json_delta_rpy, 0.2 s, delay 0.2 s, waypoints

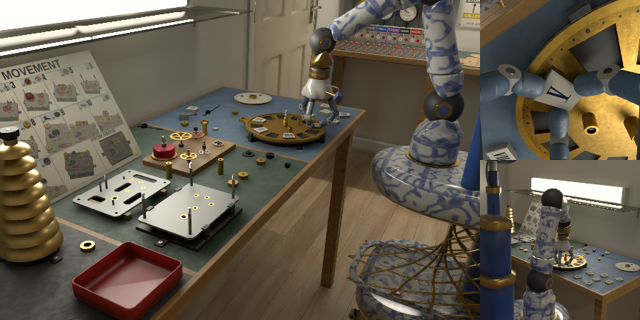R 390 186 810, 1 1 -100, 87 49 1, 29, tips 0 -23 132, 20 10 133, -20 11 133. Base. Camera -20 1407 1269, 43 -80 -41, -87 -48 2

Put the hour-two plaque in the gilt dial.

{"arm": {"position": {"x": 0.3, "y": 0.1, "z": -0.8}, "grip": 0.28, "thumb": {"thumb_x": 0.0, "thumb_y": -3.9, "thumb_z": 0.1}, "index": {"index_x": 4.6, "index_y": 3.5, "index_z": -0.1}, "middle": {"middle_x": -3.8, "middle_y": 2.6, "middle_z": -0.1}}, "base": {"forward": -0.1, "left": -0.2, "turn_left": 0.0}}
